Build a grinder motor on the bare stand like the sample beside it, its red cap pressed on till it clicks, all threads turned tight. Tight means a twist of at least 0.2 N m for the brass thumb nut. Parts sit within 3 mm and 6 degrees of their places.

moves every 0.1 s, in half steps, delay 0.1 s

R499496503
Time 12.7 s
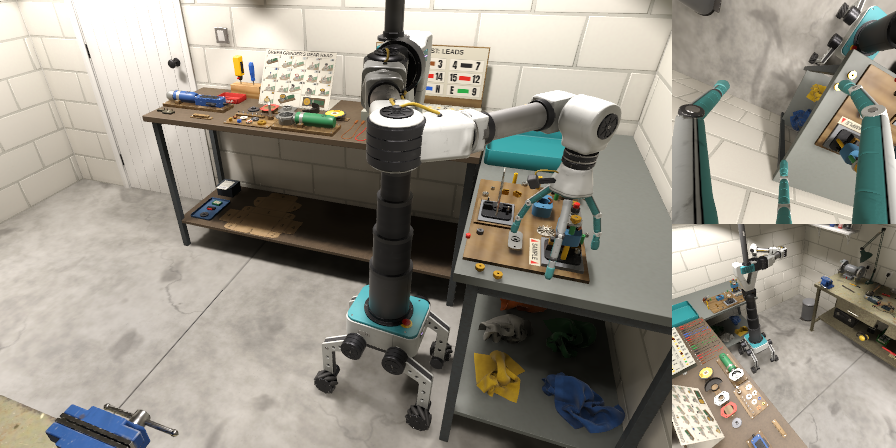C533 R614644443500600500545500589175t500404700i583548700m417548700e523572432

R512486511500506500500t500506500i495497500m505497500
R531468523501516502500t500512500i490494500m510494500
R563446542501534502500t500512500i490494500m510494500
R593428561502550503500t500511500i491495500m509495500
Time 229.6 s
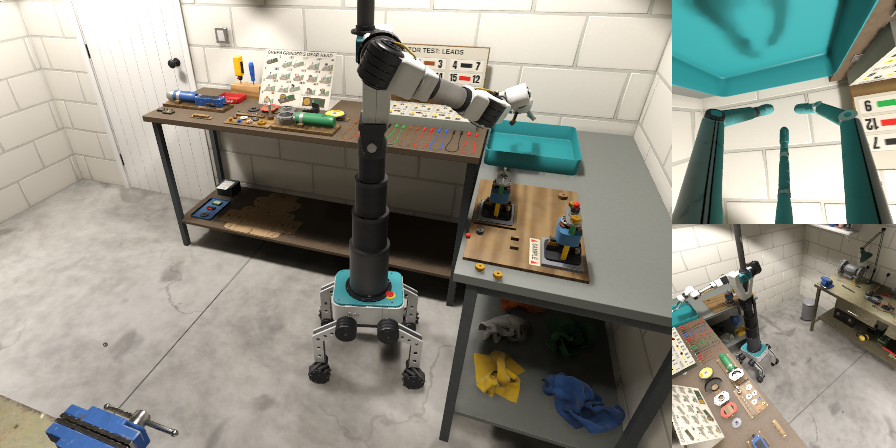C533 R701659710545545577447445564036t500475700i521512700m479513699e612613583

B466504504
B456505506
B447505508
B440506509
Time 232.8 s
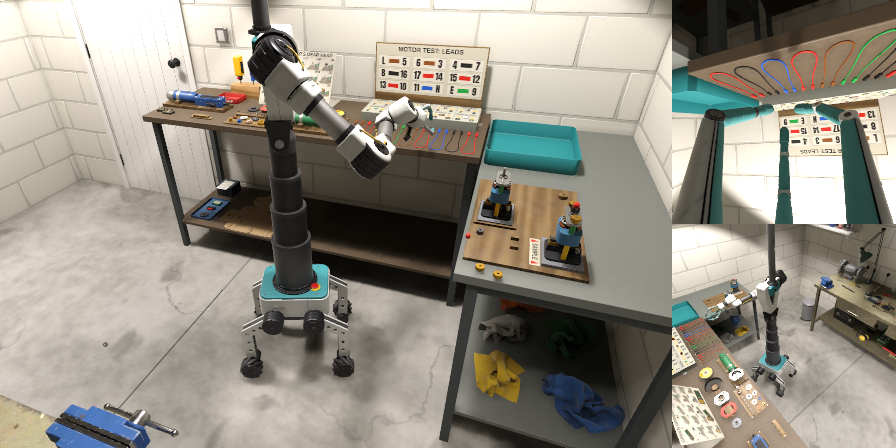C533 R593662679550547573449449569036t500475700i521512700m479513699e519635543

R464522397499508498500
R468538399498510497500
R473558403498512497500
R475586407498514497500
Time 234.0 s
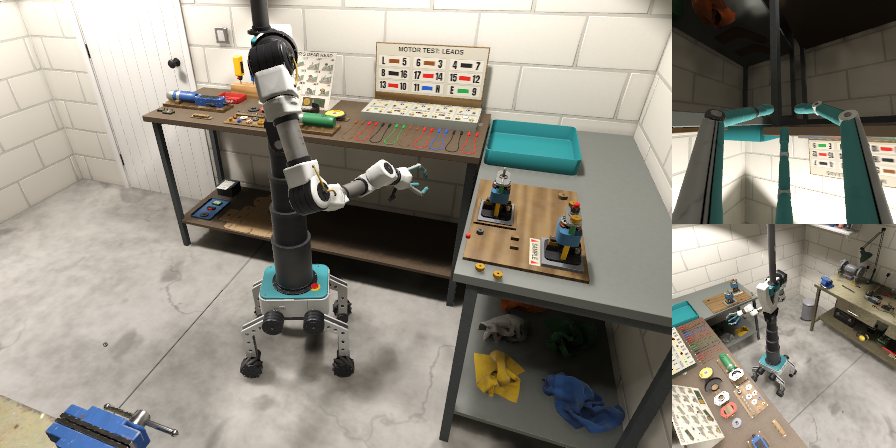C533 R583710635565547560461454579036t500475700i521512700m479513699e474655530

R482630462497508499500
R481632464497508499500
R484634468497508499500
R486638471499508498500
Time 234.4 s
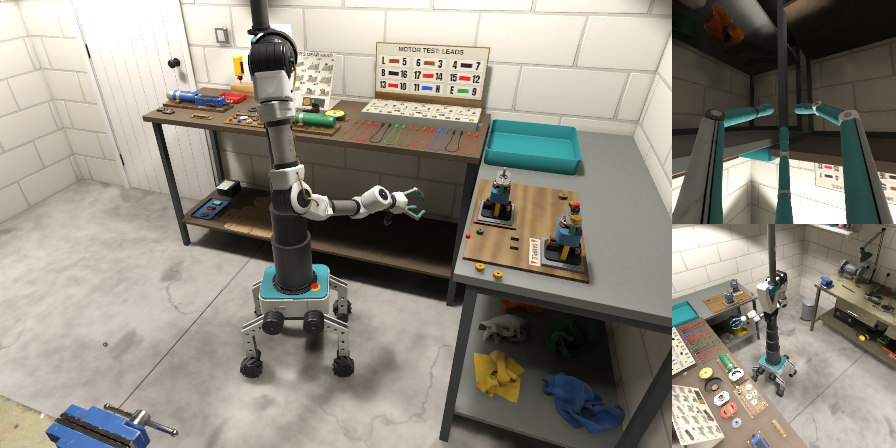C533 R580733629568547557464454581036t500475700i521512700m479513699e461663545

R485640474497508499500
R487644480497508499500
R488642486497508499500
R491622494497508499500
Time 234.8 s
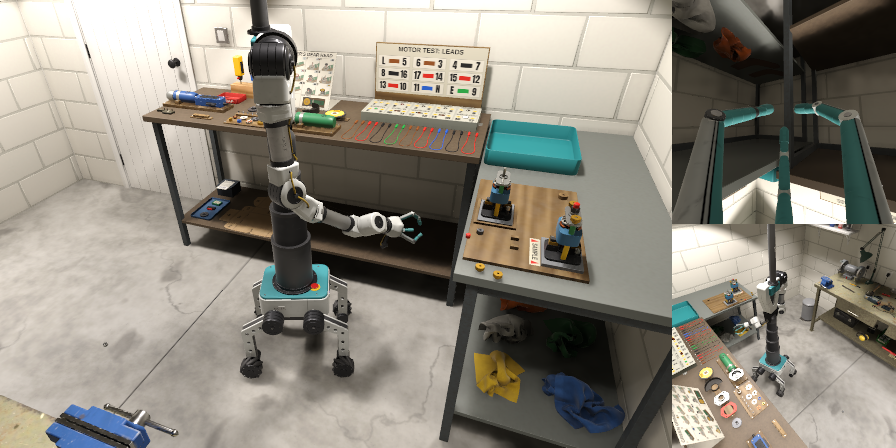C533 R579757624571546554466455583036t500475700i521512700m479513699e459668567

R493596497
R494558499498504501500
hold
hold
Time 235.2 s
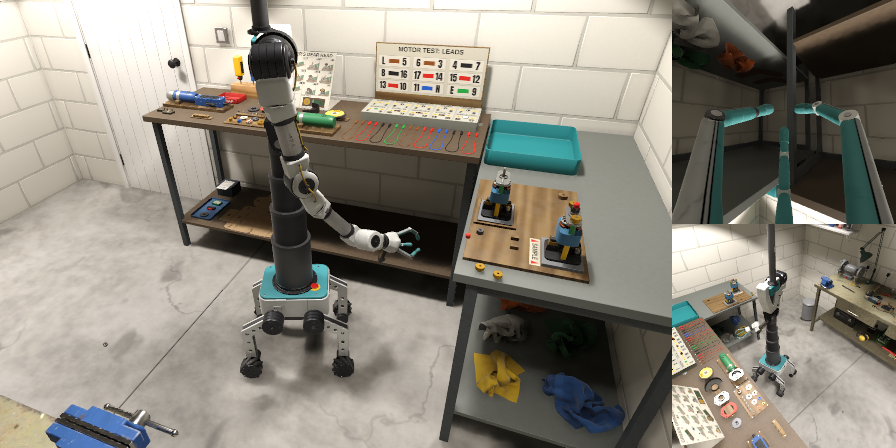C533 R578770624572546552468456584036t500475700i521512700m479513699e468667579

hold
R498498501
hold
R498500501
R498504501e500506500
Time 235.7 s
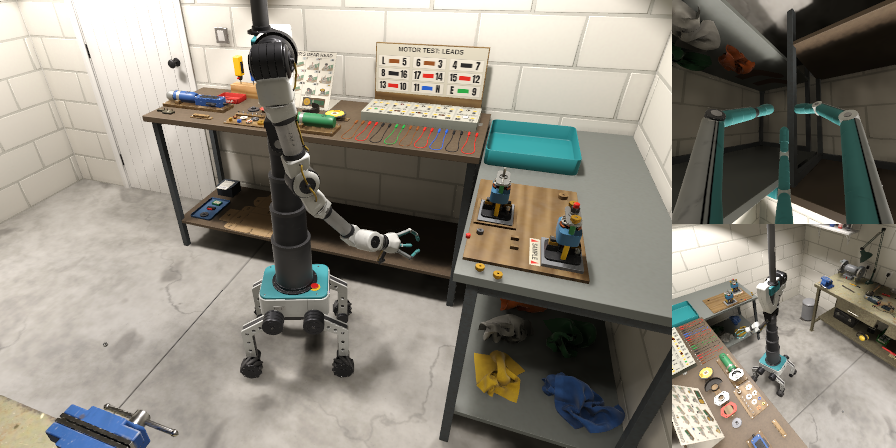C533 R578770624572547551469456584036t500475700i521512700m479513699e469667579

R499512503e500516500
R499522503e497526499
R498532501e497536499
R498542501e499544498
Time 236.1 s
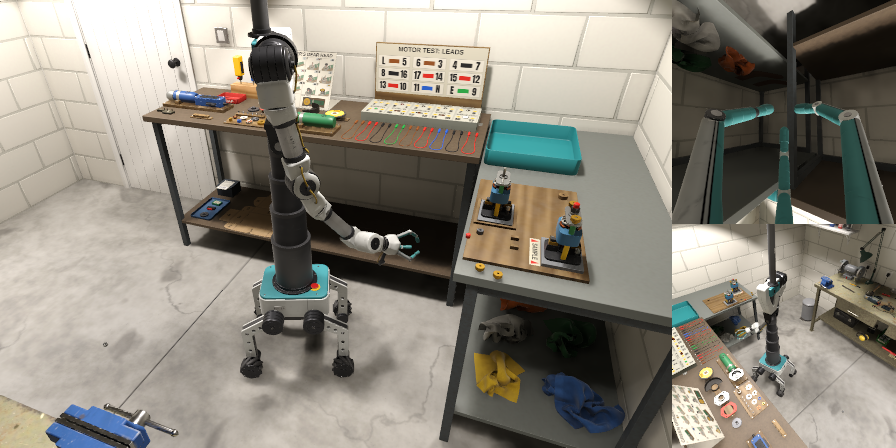C533 R578774624572547551469456584036t500475700i521512700m479513699e469670580

R498550501e502550499
R498558501e508552502
R498566501e517552508
R498564501e513554506
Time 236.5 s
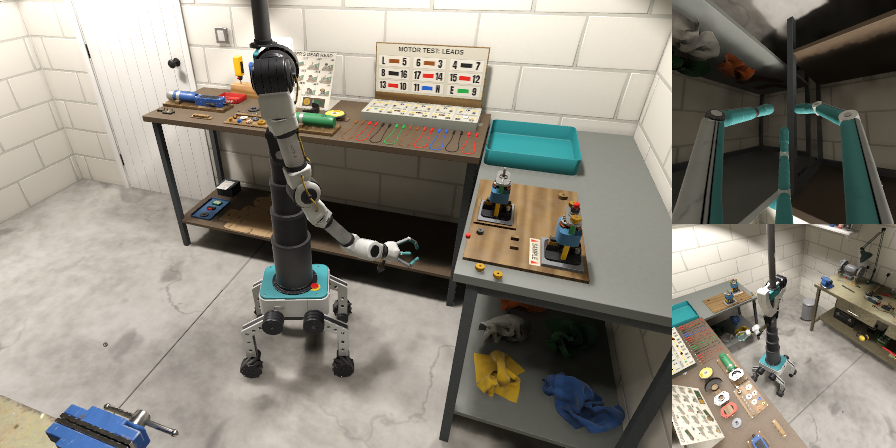C533 R578784624572547551469456584036t500475700i521512700m479513699e470679580

R498560501e507556503
R498554501e498556497
R498552501e498556497
R498552501e498556497
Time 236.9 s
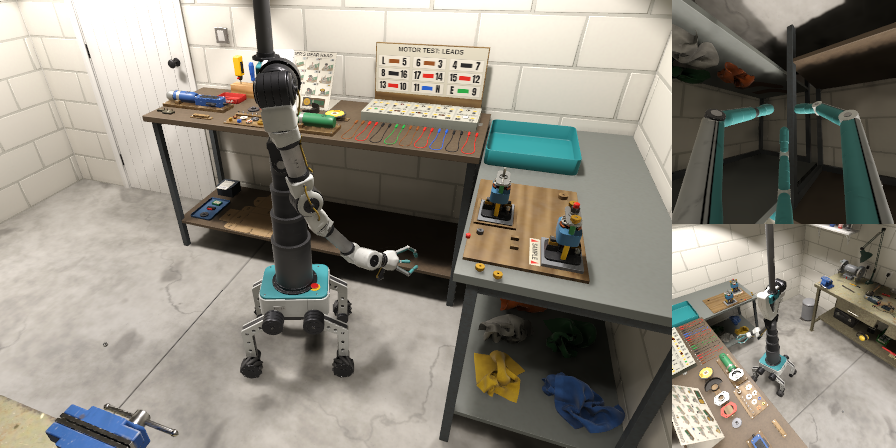C533 R578794624572547551469456584036t500475700i521512700m479513699e471689580

R498550501e494556494
R498552501e495556496
R498554501e498556497
R498554501e496558498
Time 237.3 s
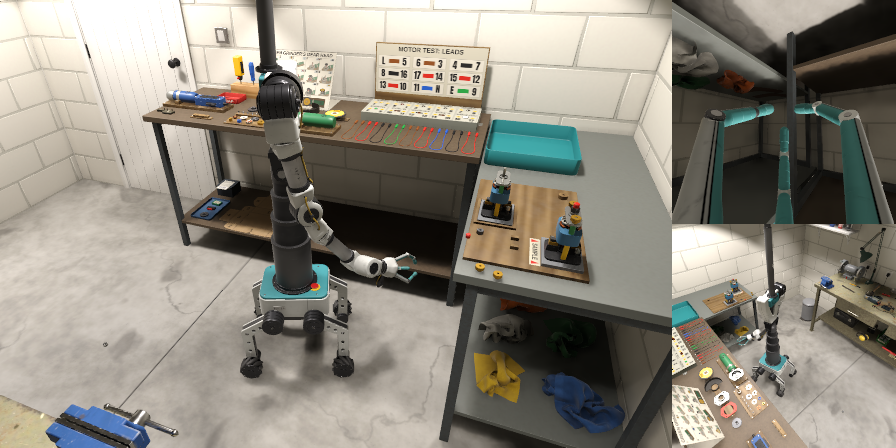C533 R578804624572547551469456584036t500475700i521512700m479513699e470698580

R498554501e495558496
R496556501498500501500e496558498
R496556501e498556497
R498552501e498556497
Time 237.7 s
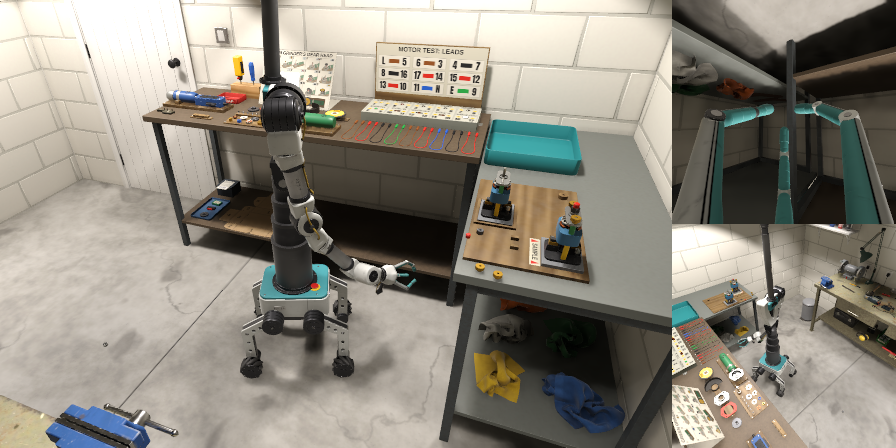C533 R577813624572547551469456584036t500475700i521512700m479513699e470708580

R498552501500500500500e499556496
R498552501e497556495
R497554499e499556496
R498550501e497556495
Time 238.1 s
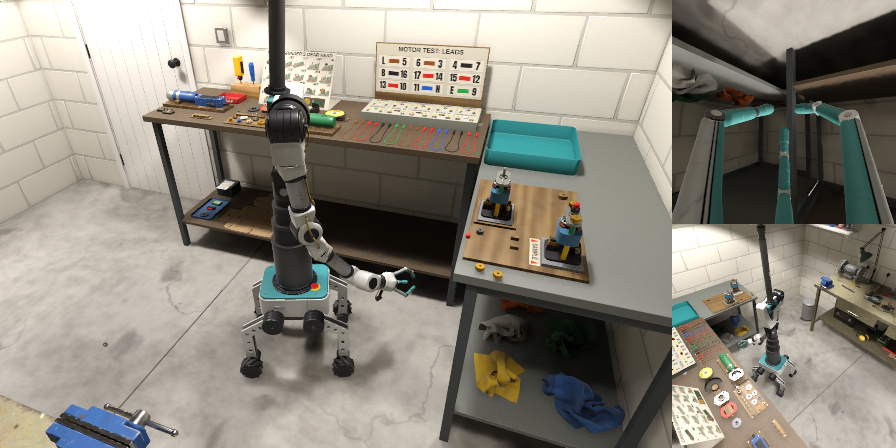C533 R577823624572547551469456584036t500475700i521512700m479513699e469718579

R498552501500500500500e498556497
R498552501e498556497
R498552501e498556497
R498552501e497556495
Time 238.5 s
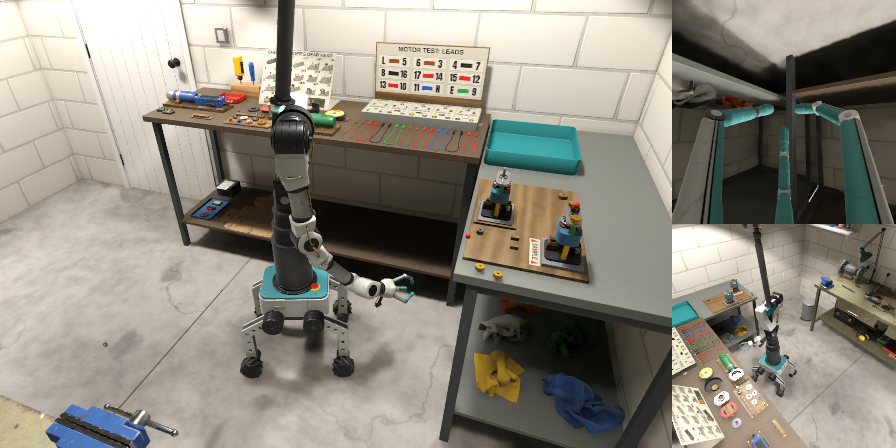C533 R577832624572548551469456584036t500475700i521512700m479513699e469727578

R497550499e496556493
R498550501e497556495
R500550500e497556495
R501552502e499556496
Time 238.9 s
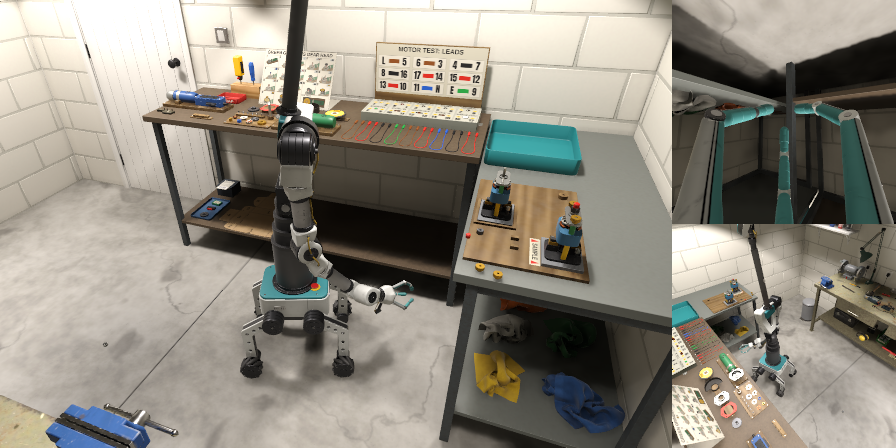C533 R577841624572547551469456584036t500475700i521512700m479513699e468737577

R500552500e501556497
R500550500e501554497
R500546500e499554496
R503542501e496552493
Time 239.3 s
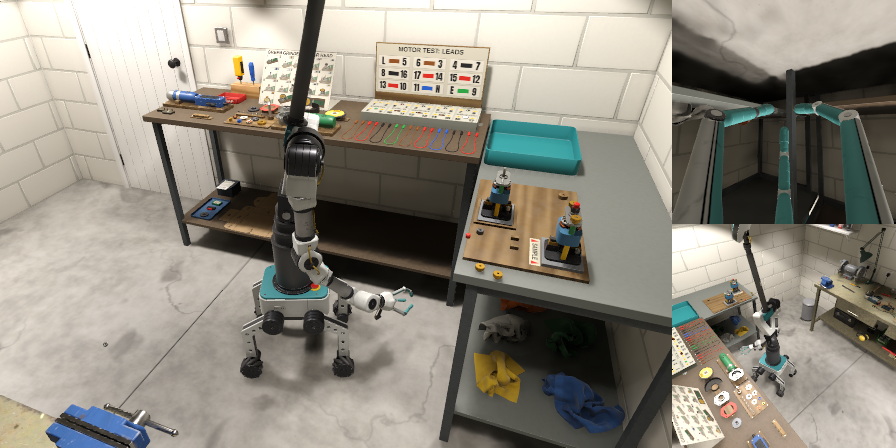C533 R577850624572548551469456584036t500475700i521512700m479513699e468746577

R503534501e491552489
R504524502e492542491
R503514501e496528493
R504504499501500497500e502514499
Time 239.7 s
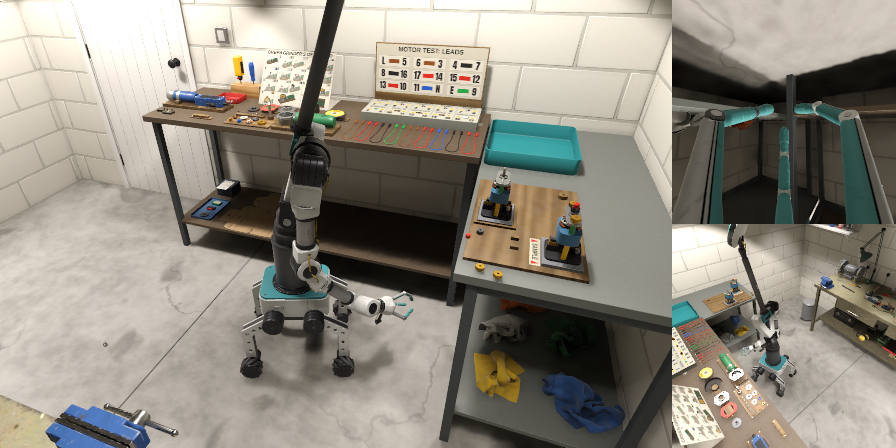C533 R578855624572548551469456584036t500475700i521512700m479513699e466754575

Re506504501
hold
hold
hold
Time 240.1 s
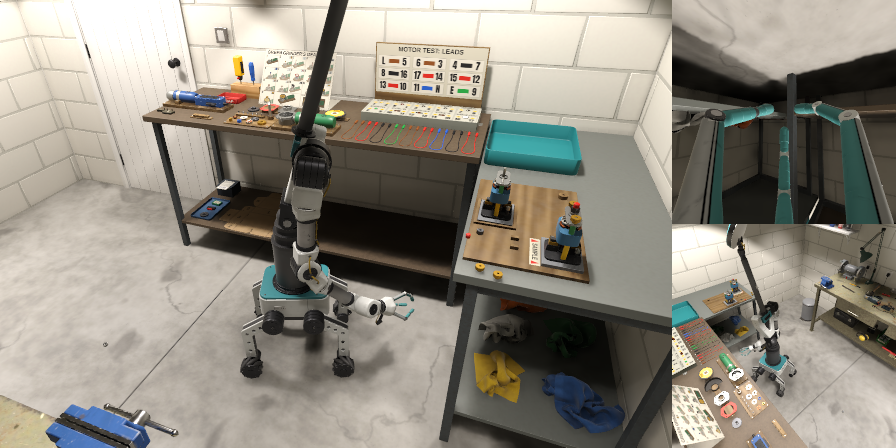C533 R578855624572547551469456584036t500475700i521512700m479513699e466754575

hold
hold
R509476499498502501500
R521448496497506502500
R541408493495508503500
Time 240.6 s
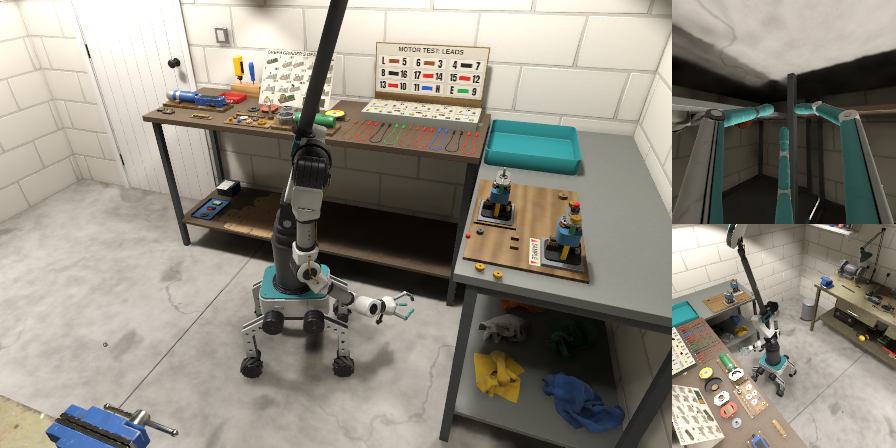C533 R580852623572547550470456585036t500475700i521512700m479513699e465754574

R557378489494510506500
R570362483494512506500
R575362480494514506500
R578374480496514505500
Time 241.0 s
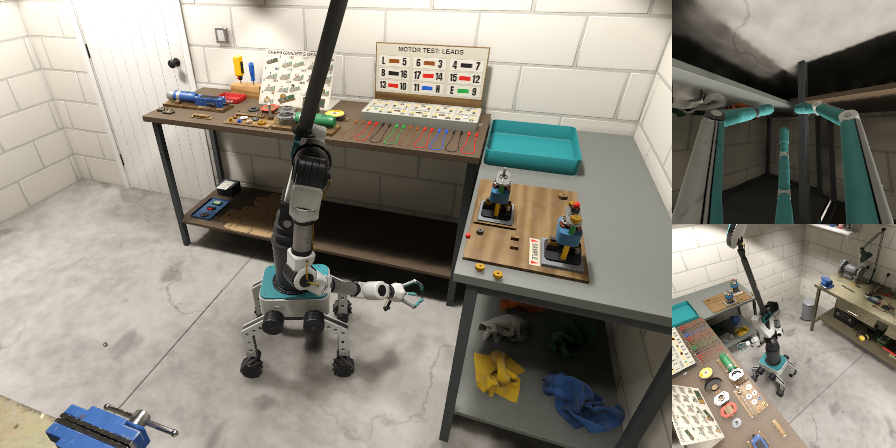C533 R591831620574552543477458588036t500475700i521512700m479513699e463753558

R583388477494514506500e572488413
R586408475494514506500
R590426473494512506500
R593448470494512506500
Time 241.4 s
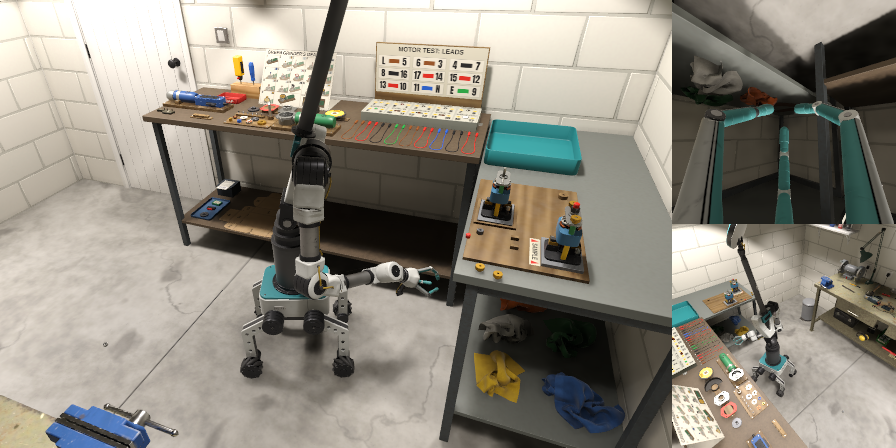C533 R606815616575556536486460591036t500475700i521512700m479513699e476751546

R596466468494512506500
R601480465495512508500
R605486463495512508500
R611488458495512508500
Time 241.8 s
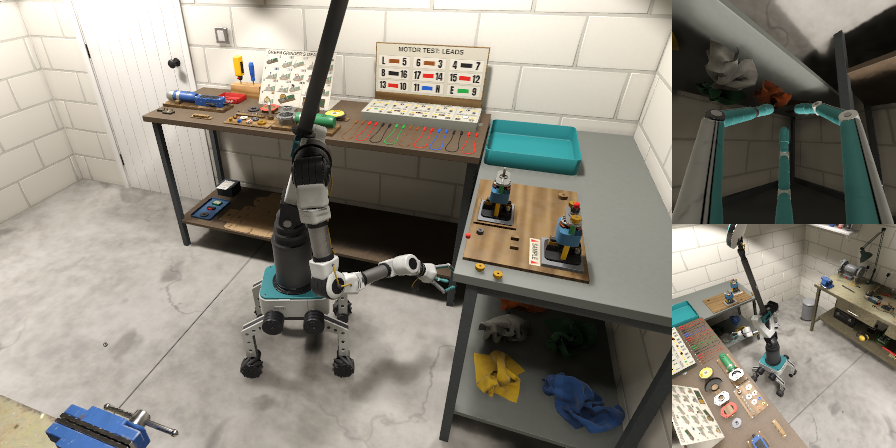C533 R623811610575559529494462592036t500475700i521512700m479513699e492749544

R615490456494514509500
R620490453494514509500
R621492452497514509500
R628492450495512508500
